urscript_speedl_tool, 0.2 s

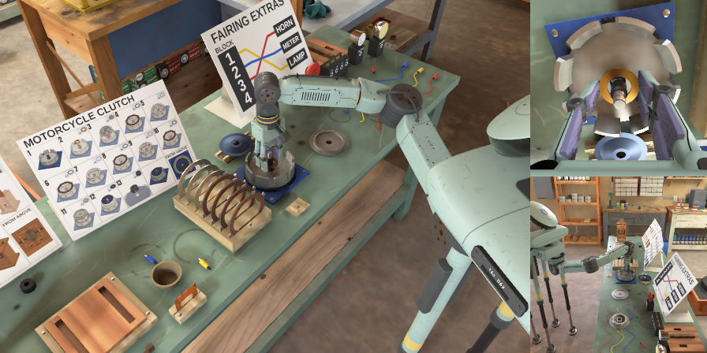R 2 950 991, 2 100 -6, -78 -2 -63, 47. Base. Camera 1837, -1 72 70, 100 1 0

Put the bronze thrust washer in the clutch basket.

speedl(in_tool([-0.005, -0.001, 0.063, 0.00, 0.00, 0.00]), a=5)
rq_move(167)
set_base([0.000, 0.000, 0.00])
